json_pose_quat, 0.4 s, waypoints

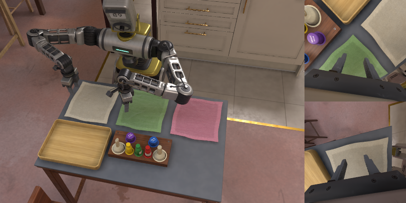R 326 -223 98, 0 0 -100, -99 -10 0, 52. L 358 98 110, 8 -7 -99, -78 -63 -2, 52. Base. Camera 1197 575 1300, -59 -23 -77, -32 95 -3
{"right": {"position": [0.326, -0.223, 0.098], "rotation": [0.001, -0.743, 0.670, 0.000], "gripper": 0.052}, "left": {"position": [0.358, 0.098, 0.110], "rotation": [0.016, 0.901, -0.430, 0.051], "gripper": 0.052}, "base": [0.000, 0.000, 0.000]}

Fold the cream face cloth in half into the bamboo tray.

{"right": {"position": [0.321, -0.226, 0.068], "rotation": [0.001, -0.742, 0.670, 0.000]}, "left": {"position": [0.310, -0.011, 0.073], "rotation": [0.004, 0.782, -0.624, 0.002]}}
